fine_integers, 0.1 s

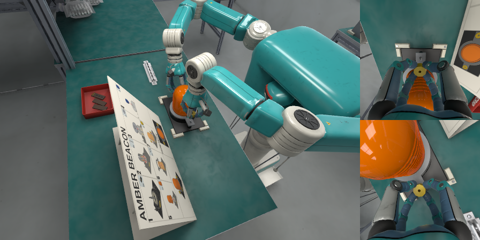R 455 -250 810, 5 38 -92, 17 -91 -37, 21, tips 0 -18 123, 17 0 122, 0 17 121, -17 0 121. L 469 -86 847, -1 1 -100, 76 65 0, 19, tips 0 16 122, 17 0 122, 0 -16 123, -16 0 123. Camera 733 271 1398, -30 -51 -81, -90 42 7
45513,-25045,81033,-27402,-2272,-1097,2116,0,-1796,12299,1695,0,12216,0,1660,12131,-1702,0,12143,46874,-8638,84670,-13063,-28453,-58,1871,0,1619,12249,1670,0,12238,0,-1593,12300,-1600,0,12269

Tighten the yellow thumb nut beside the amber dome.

45453,-25083,80984,-27013,4618,425,616,0,-1307,12064,1134,-100,12043,0,1552,12135,-1598,-100,12140,46874,-8662,84692,-13063,-28452,-55,372,0,936,11947,1060,200,12002,100,-688,11895,-891,200,11990
